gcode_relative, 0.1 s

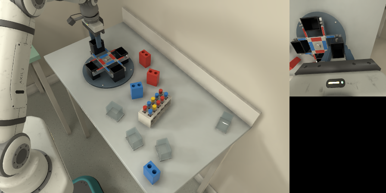R 508 425 111, 1 0 -100, -10 99 0, 39. Base. Camera 230 -432 818, 33 52 -79, 85 -53 1

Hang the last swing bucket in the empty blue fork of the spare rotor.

G91 G1 X0.1 Y0.1 Z-9.6 A0.0 B0.0 C0.0 S30.2
